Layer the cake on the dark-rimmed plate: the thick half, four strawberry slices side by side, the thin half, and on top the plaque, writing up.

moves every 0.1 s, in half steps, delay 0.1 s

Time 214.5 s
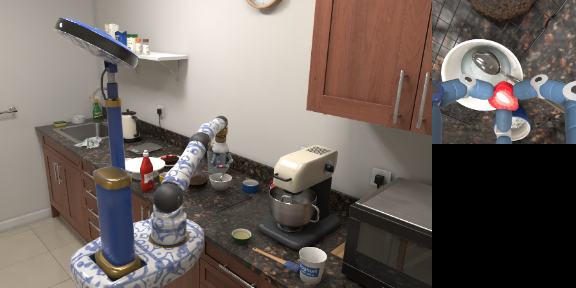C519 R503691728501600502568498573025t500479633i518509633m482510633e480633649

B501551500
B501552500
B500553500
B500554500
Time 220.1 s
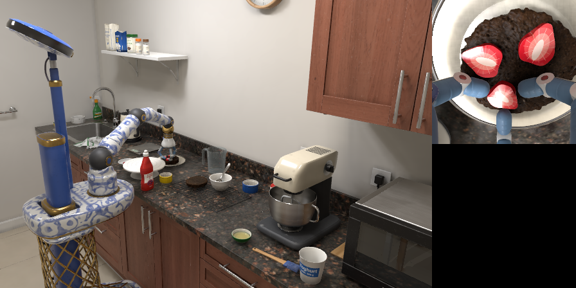C519 R423714815500600500600500491037t500473633i523513633m477513633e391628744

hold
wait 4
R500486500
R500472500t500498500i501501500m499501500
R501454496500492500500t500493502i506504503m494503503
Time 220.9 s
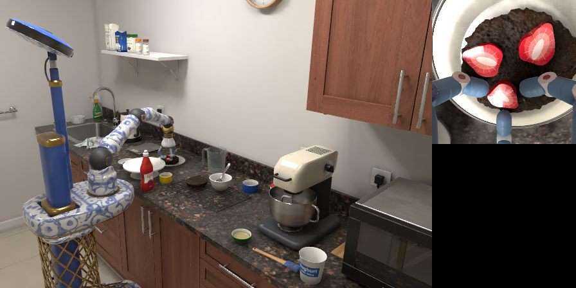C519 R423712815500600500600500491038t500473633i524513633m476514633e391627744

R505440489500482500500t500490506i511506509m489506509
R512434464500470500500t500484513i511507512m489506512
R517436438500460500500t500482511i514508510m486508510
R520450425500452500500t500481507i516509506m484509506
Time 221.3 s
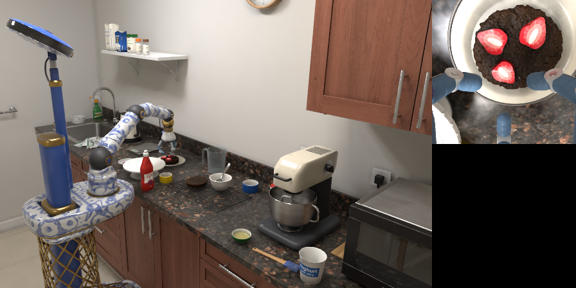C519 R425700810500600500600500508065t500459643i535520643m465520643e391616736

R523468421499446502500t500482502i517510502m483510502
R528480414499444502500t500482500i517510501m483510501
R531482403500444500500t500483499i516509500m484509500
R531482394498444499500
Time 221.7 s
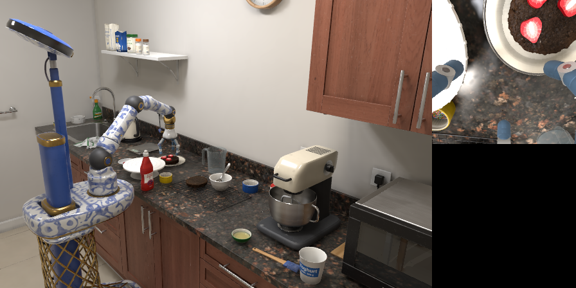C519 R431693792500600501589499546111t500436647i555532647m445532647e393603721

R531482392498444501500
R533484393498444501500
R534484391498444501500
R533482393499444502500
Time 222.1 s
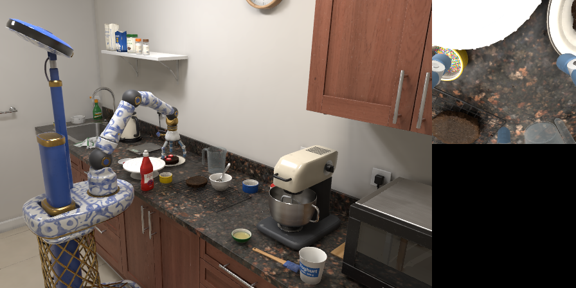C519 R438689768500600501561499579129t500427646i563536647m437536647e393593705

R533482395499444502500
R531484401498444499500
R529486408498444499500
R528486414498450501500
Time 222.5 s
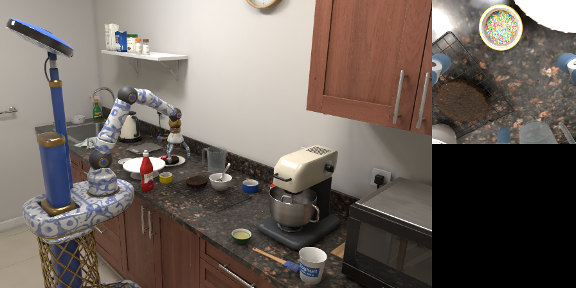C519 R445686746501600501523499597129t500427646i563536647m437536647e391588693

R523488415499458502500
R512492412500462500500
R500494407498460499500
R491496402498454499500
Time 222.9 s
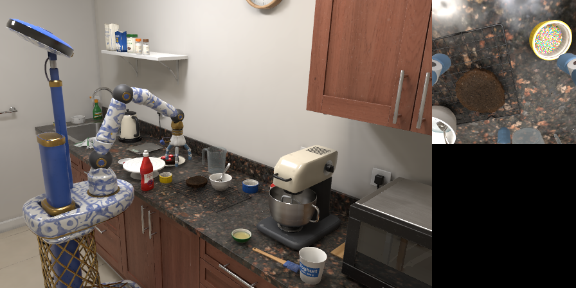C519 R449684726500600501491499600129t500427646i563536647m437536647e386585685

R489500397499448502500
R487506395499446502500
R487512395498446499500
R488516406498450499500
